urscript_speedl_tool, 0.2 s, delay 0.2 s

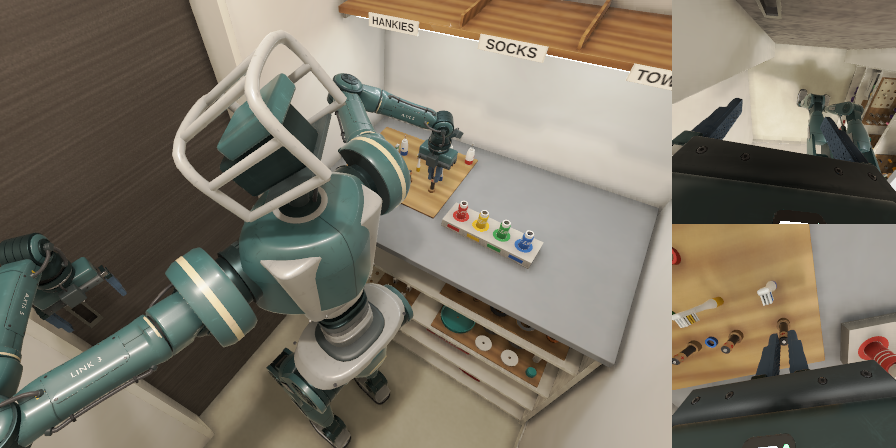R 255 870 916, 0 100 0, 77 0 -64, 12. L -592 692 382, 0 100 0, 72 0 70, 110. Base. Camera 943, -7 76 64, 100 9 0

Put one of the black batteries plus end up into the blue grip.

speedl(in_tool([-0.031, 0.167, -0.078, 0.00, 0.00, 0.00]), a=5) # right
rq_move(237) # right
speedl(in_tool([0.000, 0.000, 0.000, 0.00, 0.00, 0.00]), a=5) # left
rq_move(0) # left
set_base([0.000, 0.000, 0.00])
